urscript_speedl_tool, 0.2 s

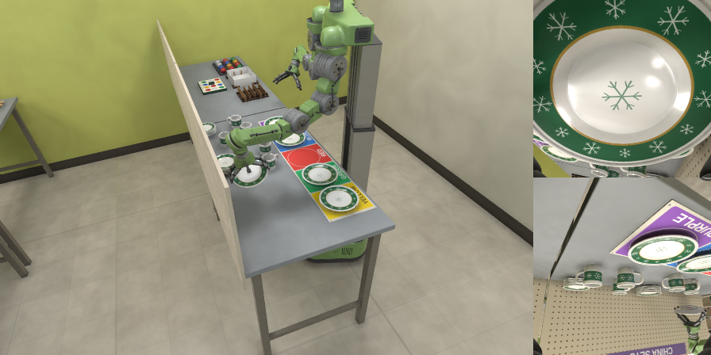R 67 945 2221, -42 74 -52, 78 0 -63, 126, tips 18 -101 127, 18 102 128, -18 102 128, -18 -102 129. L -151 961 1291, 10 94 34, -95 19 -24, 126, tips 19 91 135, 18 -92 135, -18 -92 135, -18 91 135. Base. Camera 1919, -4 61 79, 100 7 0

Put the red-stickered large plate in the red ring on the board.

speedl(in_tool([0.000, 0.000, 0.000, 0.00, 0.00, 0.00]), a=5) # right
rq_move(0) # right
set_thumb([0.000, 0.000, 0.000]) # right
set_index([0.000, 0.000, 0.000]) # right
set_middle([0.000, 0.000, 0.000]) # right
set_ring([0.000, 0.000, 0.000]) # right
speedl(in_tool([-0.044, -0.007, -0.016, 0.06, -0.13, -0.02]), a=5) # left
rq_move(0) # left
set_thumb([0.000, 0.000, 0.000]) # left
set_index([0.000, 0.000, 0.000]) # left
set_middle([0.000, 0.000, 0.000]) # left
set_ring([0.000, 0.000, 0.000]) # left
set_base([0.000, 0.000, 0.00])
